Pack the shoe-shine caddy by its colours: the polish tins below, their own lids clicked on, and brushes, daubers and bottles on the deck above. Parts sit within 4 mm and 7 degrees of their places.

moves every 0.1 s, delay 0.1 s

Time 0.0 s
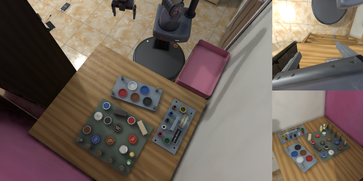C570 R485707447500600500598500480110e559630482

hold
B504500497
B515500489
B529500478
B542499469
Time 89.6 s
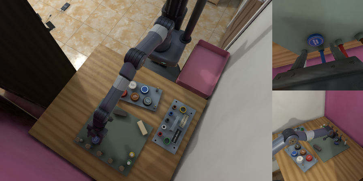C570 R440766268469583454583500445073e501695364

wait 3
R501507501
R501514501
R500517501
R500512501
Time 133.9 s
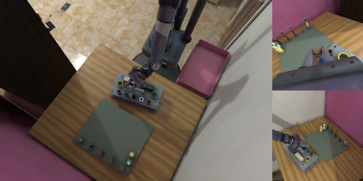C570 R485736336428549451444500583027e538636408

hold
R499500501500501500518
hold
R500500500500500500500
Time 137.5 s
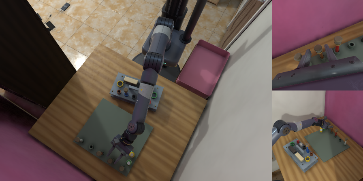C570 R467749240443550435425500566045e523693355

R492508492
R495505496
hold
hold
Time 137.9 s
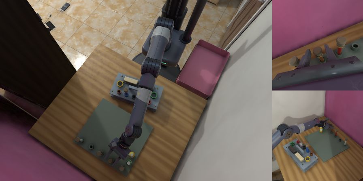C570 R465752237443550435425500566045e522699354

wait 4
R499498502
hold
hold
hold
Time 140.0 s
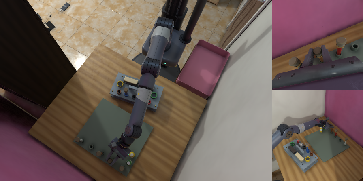C570 R465751237443550435425500566027e522699354

R500488502
R500480501499500500504
R499477501
R500477504
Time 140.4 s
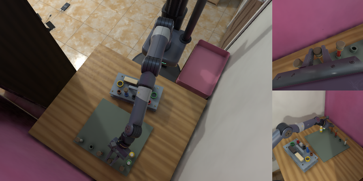C570 R465745237443550435425500566027e522696355

R500476514500502500500
R501478526500506499500
R502481540500510499500
R503484550501512500500
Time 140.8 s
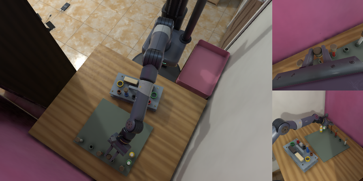C570 R465736245439550438429501570027e523685358

R503486553501514500500
R502488554501516500500
R502489555500517500500
R502490555500518500500
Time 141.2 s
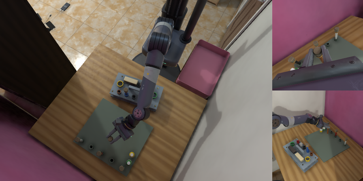C570 R467731268427550452445500584027e528666368

R503491556501519500500
R503492556501519499500
R503492556500519499500
R503492555500519500500
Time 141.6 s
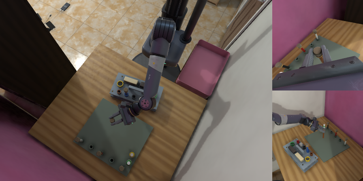C570 R469726295417550476473501596027e533653379

R503493555501519500500
R504493556501518500500
R505494557501518500500
R505497556500517500500
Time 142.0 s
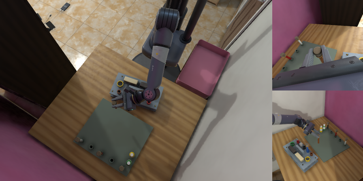C570 R471723319413550499499500600027e536646387

R505502555500515499500
R504506549501512499500
R503510536501509500500
R502511523500506500500
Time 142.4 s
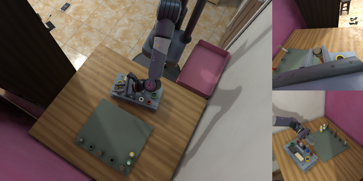C570 R473725338414550513515500599027e537643393

R501507510
R500502503
hold
hold
hold
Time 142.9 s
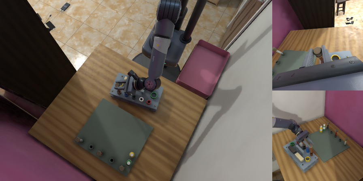C570 R473728342415550516519500598027e537643393

hold
hold
R500500500
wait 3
R499501501
R499504502
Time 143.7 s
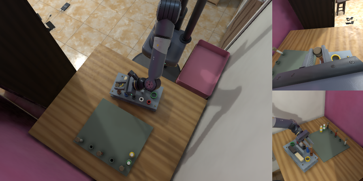C570 R473728342415550516519500598027e536643393

R500505502
R500505502
R500505501501500500500
R500506501
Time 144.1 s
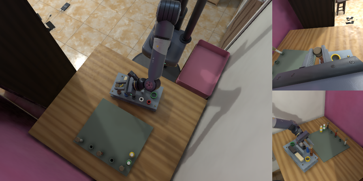C570 R473730342415550516519500598027e536643392

R500506501
R500505502
R500505502
R500505501
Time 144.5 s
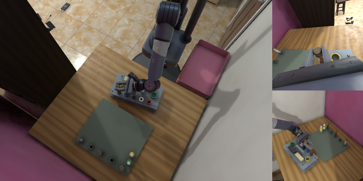C570 R473733342415550517519499598027e536644390

R500505501
R500505501
R500505501
R500505501
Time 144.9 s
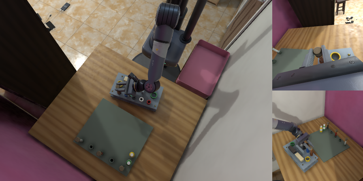C570 R473736342415550517519499598027e536646389

R500503501
hold
hold
R499500501500500500518
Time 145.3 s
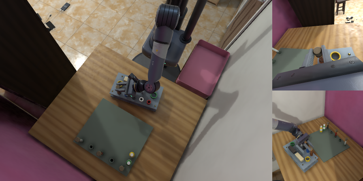C570 R473736342415549517519499598027e535646388

hold
hold
hold
R500495500
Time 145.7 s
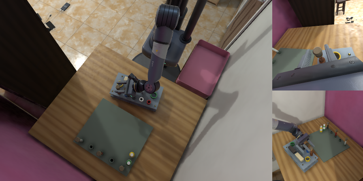C570 R473736342415549517519499598045e535646388

R500484500
R501475495499499500500
R502471480499495500500
R503474464500491500500
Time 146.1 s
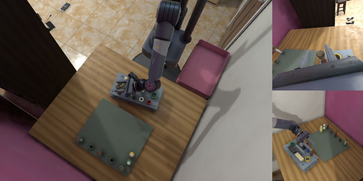C570 R473729340414550515517500598045e536644391

R505484452500487500500
R506494446500484500500
R506502444500482500500
R506506445499481500500
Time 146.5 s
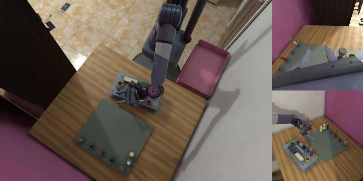C570 R476724315414550495493499600045e538647386

R506508447499481500500
R506509448499481500500
R506510448500480500500
R507510450500480500500
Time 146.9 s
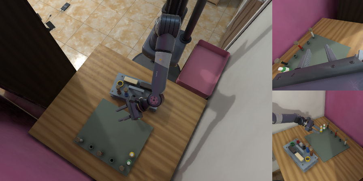C570 R478727294417550474469500595045e537652380

R507510450499481500500
R507510450499481500500
R507511449499480500500
R508512449500481499500
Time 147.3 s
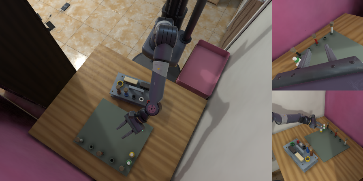C570 R481731271428550451444499583045e536659373

R508513447500481499500
R508514448499482500500
R508516449499484500500
R507517455499487500500
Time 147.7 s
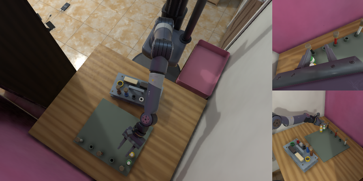C570 R485739245446551433422500563045e531676361

R504515469499491500500
R502512482499495500500
R501506493
hold
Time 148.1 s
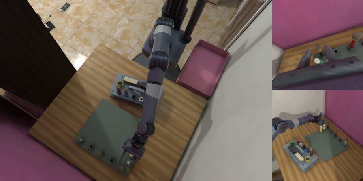C570 R486744235452550428417500556045e530687356

hold
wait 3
R499499502
hold
hold
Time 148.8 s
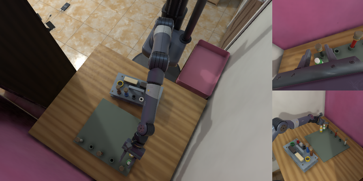C570 R486744235452550428417500555045e530687356

hold
R496504496
R493509492
R491512490
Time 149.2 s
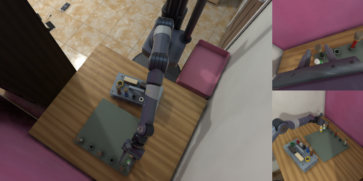C570 R485746233452550428417500556045e529692354

R492511489
R492510490
R493508492
R496504496
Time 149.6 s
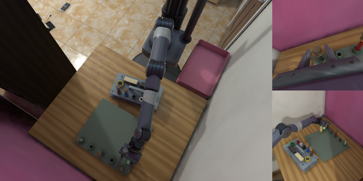C570 R482751229452550428417500555045e528701352

hold
hold
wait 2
R500499501500500500495
hold
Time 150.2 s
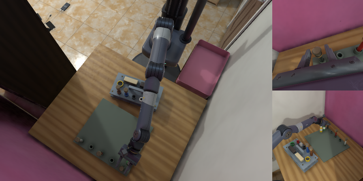C570 R481752228452550428417500555045e527705351

R500499501500500500495
R499498502500500500495
hold
R500499501500500500495
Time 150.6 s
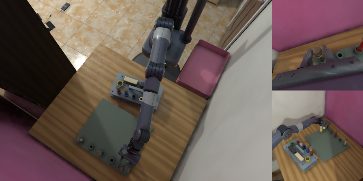C570 R481751228452550428417500555035e527705351

R500499501
R500499501500500500495
hold
R500499502499500500495
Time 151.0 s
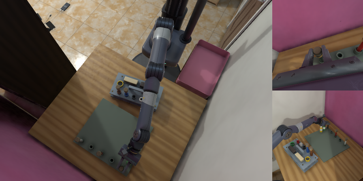C570 R481752228452550428417500555027e527706351

hold
R500499501500500500495
R499494501
R500486501500500500504
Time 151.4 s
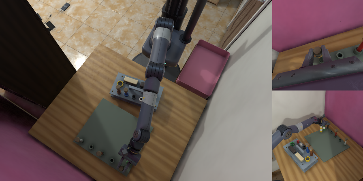C570 R481751228452550428417500555027e527705351

R500478502
R500476502
R500474504
R500470508500501500500
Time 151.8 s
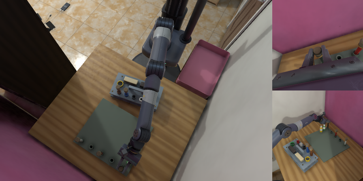C570 R481743228452550428417500555026e527701352

R501465516500503500500
R503460524500505500500
R505464534500507500500
R506473543500509499500
